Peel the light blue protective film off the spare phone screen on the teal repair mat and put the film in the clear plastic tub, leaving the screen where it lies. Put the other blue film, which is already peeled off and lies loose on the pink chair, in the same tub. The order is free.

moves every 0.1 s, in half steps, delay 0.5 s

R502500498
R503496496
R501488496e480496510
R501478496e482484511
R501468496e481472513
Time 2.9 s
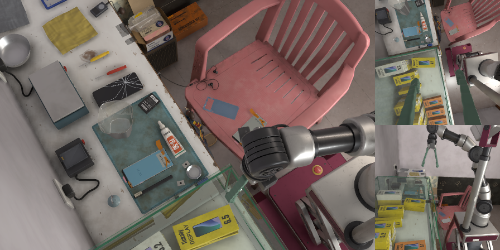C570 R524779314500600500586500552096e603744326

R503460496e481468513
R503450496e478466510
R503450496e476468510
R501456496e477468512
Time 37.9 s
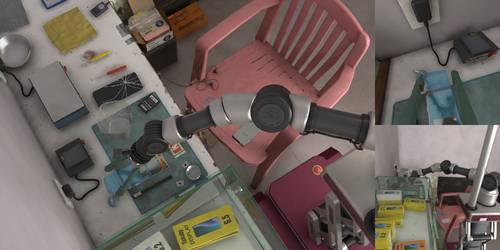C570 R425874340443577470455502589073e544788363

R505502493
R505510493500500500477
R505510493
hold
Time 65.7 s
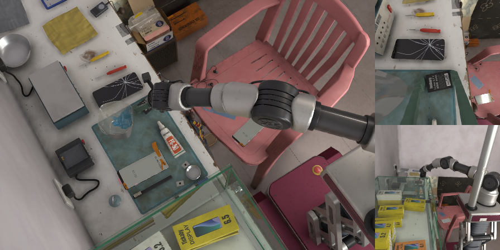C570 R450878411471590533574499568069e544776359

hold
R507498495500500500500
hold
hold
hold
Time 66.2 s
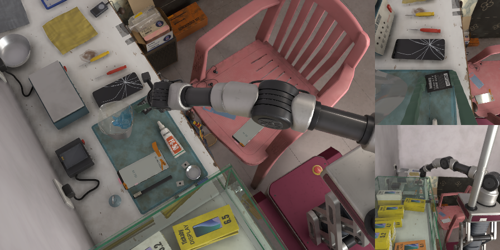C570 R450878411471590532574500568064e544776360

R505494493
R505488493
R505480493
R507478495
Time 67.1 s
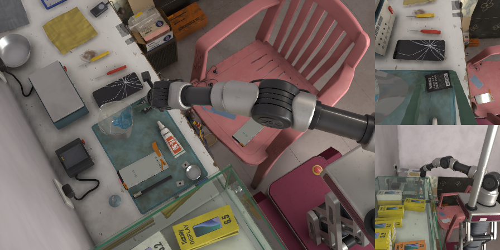C570 R450876411471590532573500568063e544775360

R520466502
R531452508
R542450514
R561462524500498498500
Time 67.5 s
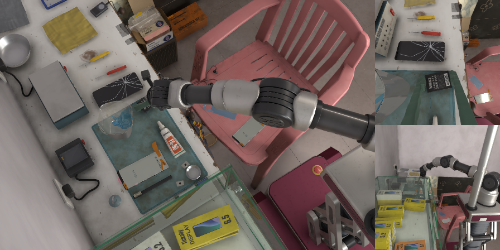C570 R450874411471590532573500568063e544773360

R581480532500494498500
R595496537498490498500
R599506537498490498500
R597512535499490496500
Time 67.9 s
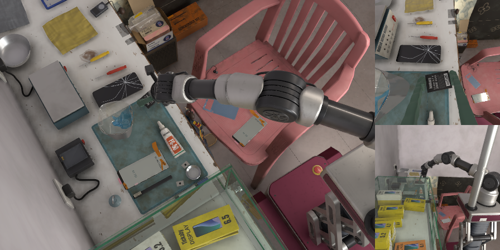C570 R454867413470590532573500568063e546765360

R599514536499490496500
R597518535499490496500
R599526536496490497500
R595536533496490497500
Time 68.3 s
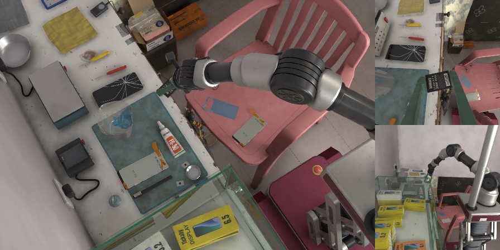C570 R469864419469590531570500571063e553749365

R592546530498488498500
R584556527499490496500
R577568523499490496500
R568576519498490498500
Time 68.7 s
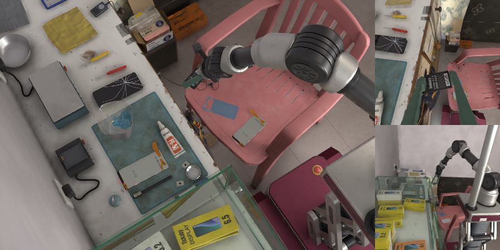C570 R492868429468591527564499577063e562740375

R562584516498488498500
R555590513498488498500
R547592509498490498500
R544594506498490498500
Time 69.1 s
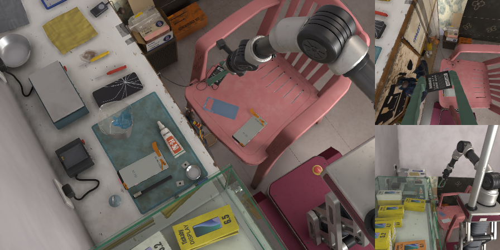C570 R511879436468592523558499582063e570741388

R542596504500490498500
R540596504500490500500
R540596504498490500500
R540592504498488498500
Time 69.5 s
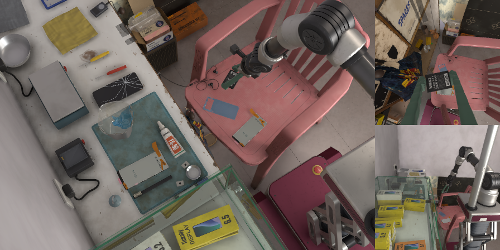C570 R522895440468593519551500586063e574753400

R536584503500488498500
R533574498500492498500
R525562497500494500500
R519546496
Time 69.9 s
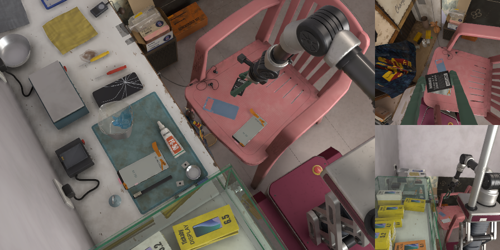C570 R532919442468594516544500590063e577771409

R515532495500498500500
R507516493
hold
hold
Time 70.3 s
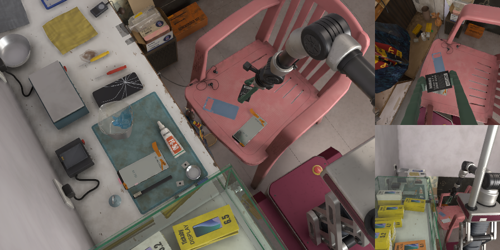C570 R539937444469594513538500593063e584789415

hold
hold
R502498492
R502502492
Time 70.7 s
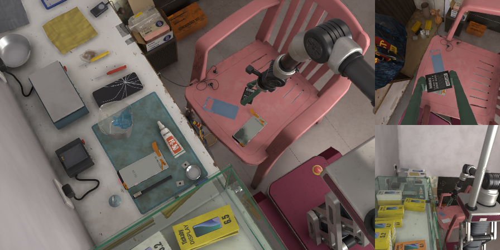C570 R542944445469594512537500593063e588797417

R502514492e526546511
R500526492e524558511
R500538490e522570510
R499540494e519572508
R501548494e523582509
R501550496e523582507
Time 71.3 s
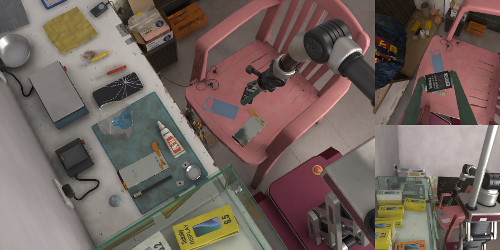C570 R542944445469594512537500593063e588798417

R501542494e519574506
R501534496e517566505
R499532494e521564508
R500536492e523568509
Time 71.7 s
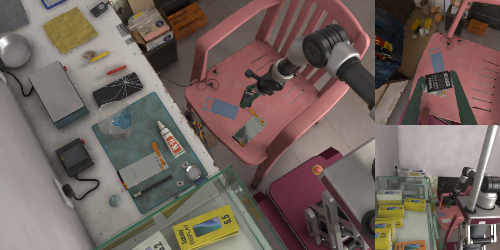C570 R542951445469594512537500593063e588806417

R500536492e523566509
R499536494e521568508
R502538492e521570508
R502536492e521566508
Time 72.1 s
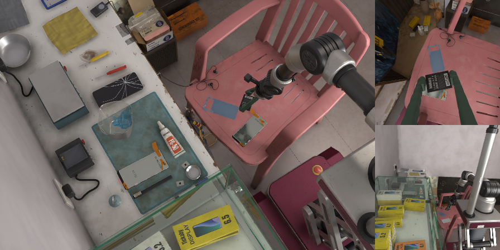C570 R542962445469594512537500593063e588817417

R499538494e521570508
R499542494e521572508
R501542494e521574508
R501540494e521570508
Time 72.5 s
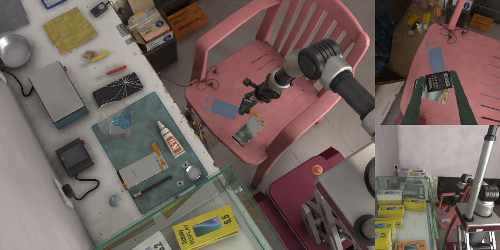C570 R542971445469594512537500593063e589826417

R501540494e519570508
R500538492e519568508
R500528492e518558510
R500516492e520548510
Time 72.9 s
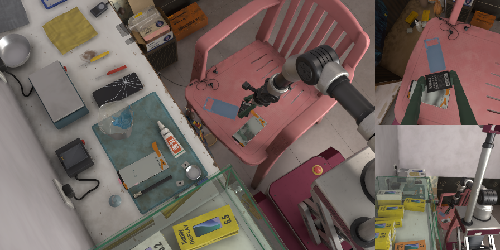C570 R542980445469594512537500593063e589835417

R502506492e521534508
hold
hold
hold
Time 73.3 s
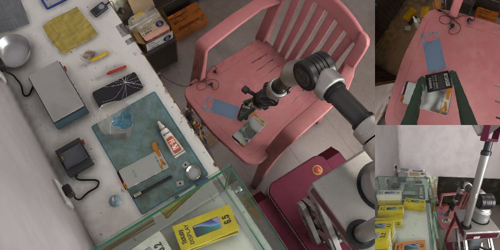C570 R542990445469594512537500593063e588844417

hold
R500502492
R498506491498500498500
R497510493
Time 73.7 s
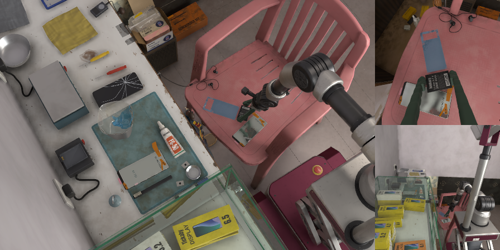C570 R542992445469594512537500593063e588846417

R497510493499500496500
R497510493
R497508493499500496500
R497508493
R499508494
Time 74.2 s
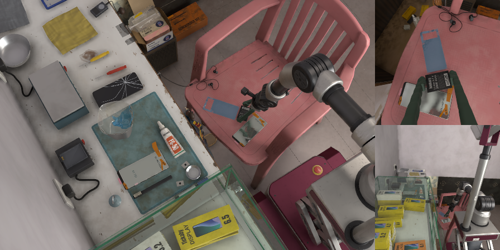C570 R542992445469594512537500593063e588847417

R501508494
R502508492
R500508492
R500508492
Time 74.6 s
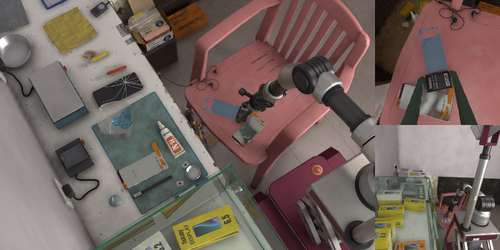C570 R541995445472595511537500593063e589850417

R502506492
R502506492
R502496492
hold
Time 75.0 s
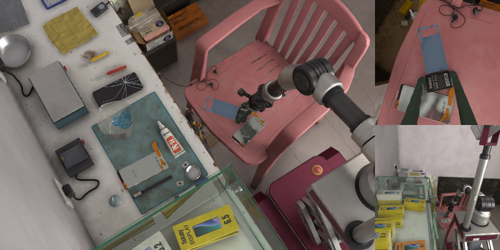C570 R541997445473596511537500593063e589852417

hold
hold
hold
hold
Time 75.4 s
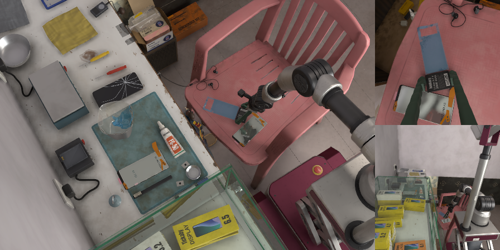C570 R541998445472595511537500593063e589854416

R497498493
R495500493
R495500495
R495500495
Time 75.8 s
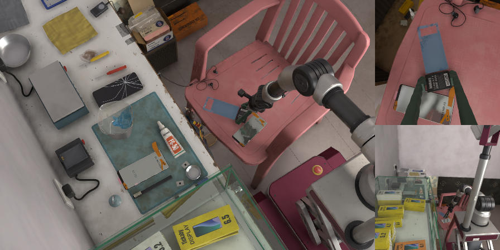C570 R541998445473596511537500593063e589854417

R495500495
R493500495
R493500495
R493500495500498500500
R493500495
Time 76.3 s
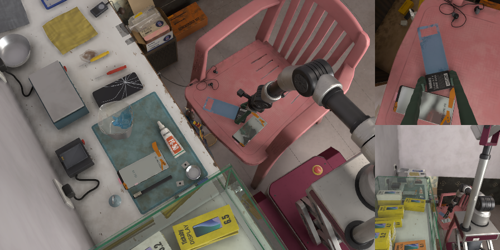C570 R540998446473596511537500593063e589854416

R493500493
R493500493
R491500494
R491500494
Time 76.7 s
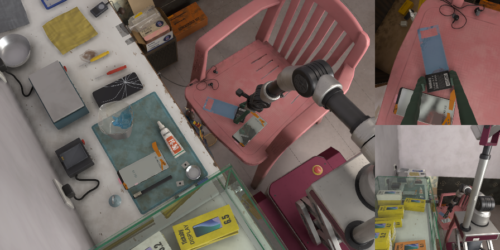C570 R539998446473596511537500593063e589855416

R491500494
R491500494
R491500494
hold
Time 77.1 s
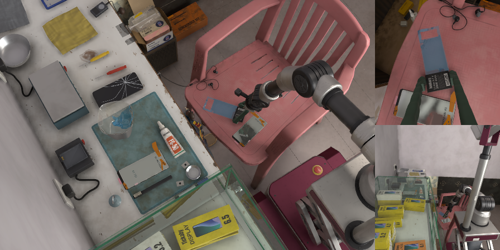C570 R538998447473596511537500593063e589855416

R497500493
hold
hold
hold
